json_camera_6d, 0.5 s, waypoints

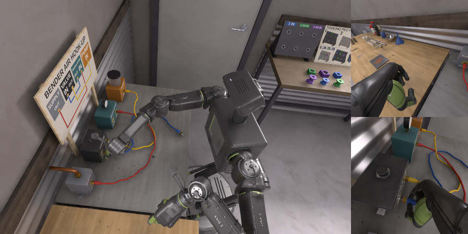R -345 194 1095, -51 68 53, 17 -53 83, 2, tips 14 34 106, 18 58 109, 7 45 62, -10 43 55, -22 42 50. L -75 358 816, -43 36 83, 59 -58 56, 12, tips 17 -27 107, 17 -66 108, 6 -44 74, -10 -40 66, -22 -39 60. Base. Camera 1911, 9 -64 -76
{"right": {"position": [-0.345, 0.194, 1.095], "rotation": [-0.844, -0.514, -0.153, 0.171, -0.528, 0.832], "gripper": 0.002, "thumb": [0.014, 0.034, 0.106], "index": [0.018, 0.058, 0.109], "middle": [0.007, 0.045, 0.062], "ring": [-0.010, 0.043, 0.055], "little": [-0.022, 0.042, 0.050]}, "left": {"position": [-0.075, 0.358, 0.816], "rotation": [-0.681, -0.732, -0.037, 0.592, -0.580, 0.560], "gripper": 0.012, "thumb": [0.017, -0.027, 0.107], "index": [0.017, -0.066, 0.108], "middle": [0.006, -0.044, 0.074], "ring": [-0.010, -0.040, 0.066], "little": [-0.022, -0.039, 0.060]}, "base": [0.000, 0.000, 0.000]}

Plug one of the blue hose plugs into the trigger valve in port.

{"right": {"position": [-0.349, 0.192, 1.094], "rotation": [-0.856, -0.499, -0.134, 0.180, -0.531, 0.828], "gripper": 0.000, "thumb": [0.021, 0.060, 0.089], "index": [0.025, 0.031, 0.088], "middle": [0.007, 0.045, 0.061], "ring": [-0.010, 0.043, 0.055], "little": [-0.022, 0.042, 0.050]}, "left": {"position": [-0.076, 0.358, 0.816], "rotation": [-0.681, -0.732, -0.037, 0.593, -0.580, 0.559], "gripper": 0.013, "thumb": [0.017, -0.027, 0.107], "index": [0.017, -0.066, 0.107], "middle": [0.006, -0.044, 0.074], "ring": [-0.010, -0.040, 0.065], "little": [-0.021, -0.039, 0.059]}, "base": [0.000, 0.000, -0.001]}
